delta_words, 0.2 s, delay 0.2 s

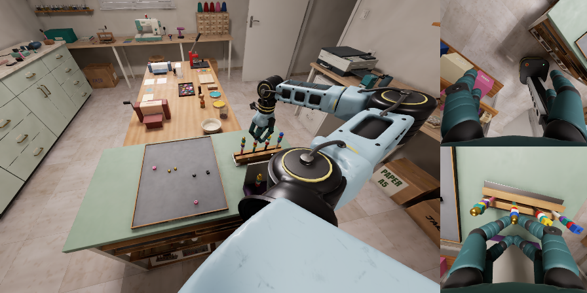R 172 462 502, 1 100 -3, 89 0 45, 7, tips 19 -10 131, 19 13 131, -19 5 130, -19 -7 130. L -471 261 -136, 0 100 0, 58 0 81, 112, tips 19 66 131, 19 -66 131, -19 -66 131, -19 66 131. Base. Head -54 46. Camera 620, 0 72 70, 100 0 0

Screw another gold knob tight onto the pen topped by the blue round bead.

R left 17 down 1 away 2 cw 56 close 7t500507497i500490496m500493497r500506498 L right 0 B500500500
